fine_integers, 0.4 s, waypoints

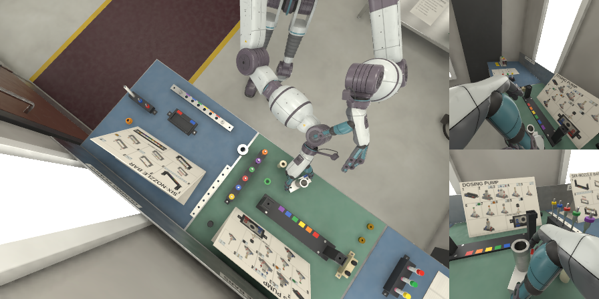R 860 226 922, 44 37 -82, 65 -76 0, 72, tips 19 -5 153, 20 118 154, 9 56 78. L 763 236 1208, 53 -36 -77, -57 -82 -1, 119, tips 21 14 152, 30 -130 154, 6 -130 154. Base. Camera 990 -75 2014, -18 -6 -98, -25 97 -1
86018,22582,92172,-26430,-9708,-8317,7162,1897,-495,15340,1985,11841,15428,896,5571,7821,76285,23561,120795,26541,-8350,9627,11900,2141,1353,15194,2990,-12961,15359,578,-13013,15448,0,0,0

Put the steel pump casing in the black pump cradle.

83484,16384,100593,-27319,-8111,-8488,5566,2404,3743,15402,2449,7390,15243,893,5574,7810,76121,23502,120745,26526,-8376,9670,11900,2134,1348,15194,2993,-12955,15362,577,-13005,15449,-12,-9,-1
